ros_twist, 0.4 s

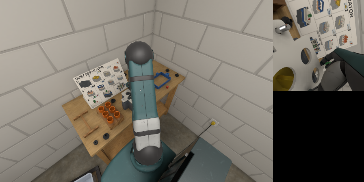R 489 -322 125, -2 -50 -87, 100 -3 -1, 53, tips 15 1 125, 15 92 126, 7 45 63. Base. Head -44 48. Camera -3 118 839, 48 -46 -74, -69 -72 0

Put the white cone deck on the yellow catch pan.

twist: {linear: {x: -0.001, y: 0.000, z: -0.064}, angular: {x: 0.00, y: 0.00, z: 0.00}}
gripper: {position: 0.038}
thumb: {thumb_x: 0.000, thumb_y: 0.000, thumb_z: 0.000}
index: {index_x: 0.000, index_y: 0.000, index_z: 0.000}
middle: {middle_x: 0.000, middle_y: 0.000, middle_z: 0.000}
cmd_vel: {linear: {x: 0.000, y: 0.000}, angular: {z: 0.000}}
head: {pan: 0.00, tilt: 0.00}
